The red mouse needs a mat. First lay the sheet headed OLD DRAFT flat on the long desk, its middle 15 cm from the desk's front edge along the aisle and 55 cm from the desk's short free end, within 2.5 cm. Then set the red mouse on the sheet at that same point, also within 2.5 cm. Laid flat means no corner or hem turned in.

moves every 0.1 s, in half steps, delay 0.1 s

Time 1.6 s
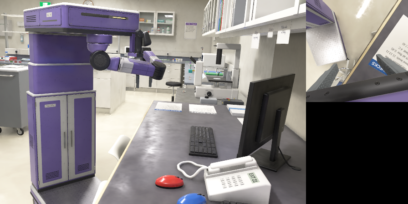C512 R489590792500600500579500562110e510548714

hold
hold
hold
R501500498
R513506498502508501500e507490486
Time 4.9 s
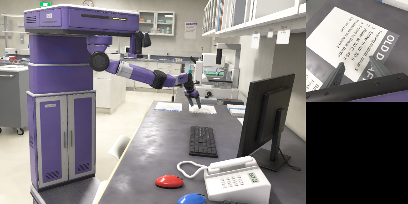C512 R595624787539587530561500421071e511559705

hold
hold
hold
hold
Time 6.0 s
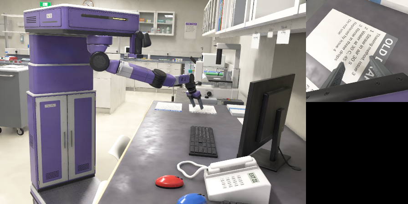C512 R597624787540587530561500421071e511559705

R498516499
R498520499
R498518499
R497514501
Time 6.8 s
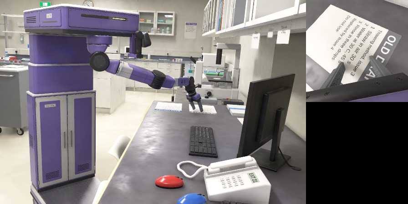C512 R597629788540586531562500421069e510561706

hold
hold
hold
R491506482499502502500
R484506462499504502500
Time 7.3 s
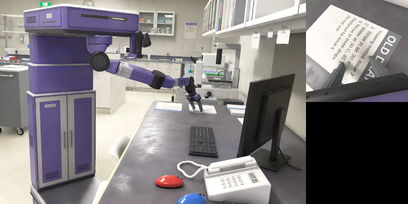C512 R597629787540586531561500421069e510562704

R474506440497506501500
R465506424497508501500
R462506415499510502500
R461506412499510502500e488538402
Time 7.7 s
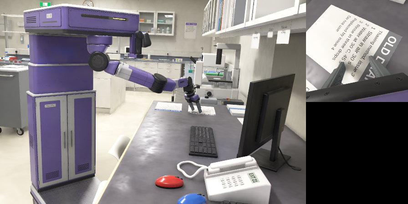C512 R591629774542586529557500418069e511568684

R459506411497510501500e479538408
R462506410499510502500
R464506409499510502500
R462506408497510503500
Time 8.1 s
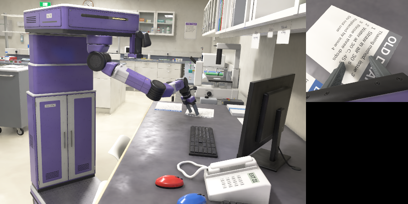C512 R583629755544586526551500414068e506575664

R462506410497512503500
R464506409499512502500
R462506408499510502500
R460506410497510503500
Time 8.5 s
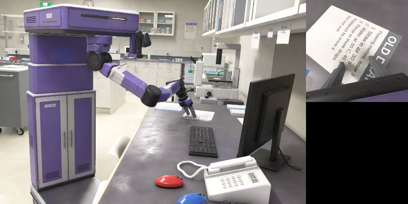C512 R577629738546586523545500410068e500579651

R458506413497510503500
R455506416499508504500
R445506421
R436506429
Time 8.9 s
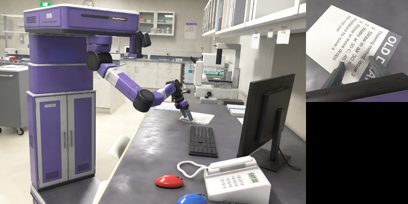C512 R568629719547586520539500408068e490583636

R424506446499498502500
R415506464499492502500
R407506486499486504500
R403506504499484504500
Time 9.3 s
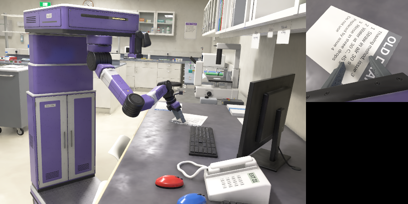C512 R550629707547586521542500409068e473587621

R404506515499482504500
R406506520499480504500
R409506519499480502500
R416506515499482502500
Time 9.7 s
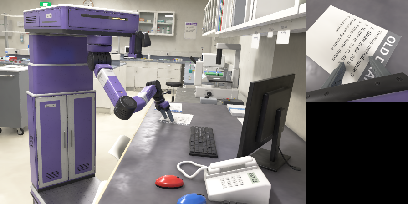C512 R530629710543586527554500416068e464589616

R435506509499488504500
R456506504497492503500
R474506501
hold
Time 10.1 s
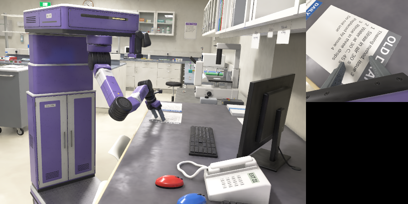C512 R519629712541586531561500421068e461590614

hold
hold
R499484497
R501462492
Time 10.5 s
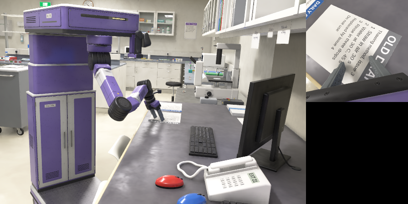C512 R518628712540587530561500421068e462589614

R511450463496502501500
R516454429491504501500
R520466407487504502500
R521480397487504502500
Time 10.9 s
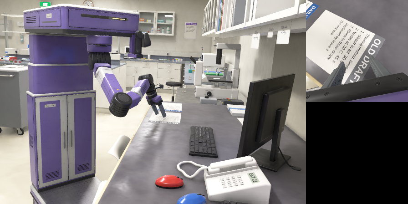C512 R521619698540589524559495420068e461580607

R521486393487506502500
R521488393485506501500
R521488393485506501500
R519488392487506502500
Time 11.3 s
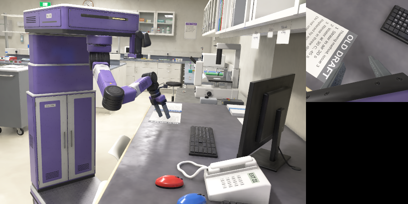C512 R527616674539591513556487418068e451570597

R517488391487506500500
R517488391487506500500
R513490392487506502500
R509490391487506502500
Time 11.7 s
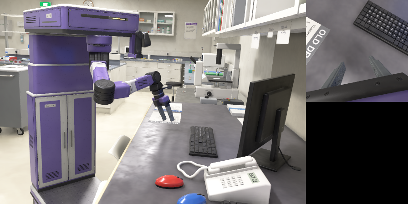C512 R530614649539592502552480417068e441562591

R507490390487504500500
R504492393489504500492
R502492392487506502500
R498494391485506501489
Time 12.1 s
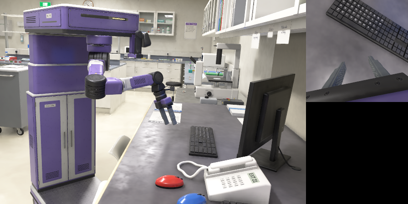C512 R532613625538592492550473418060e432555588

R496494391485506501500
R494494390485506501493
R490494390487506502500
R487496392487506500494
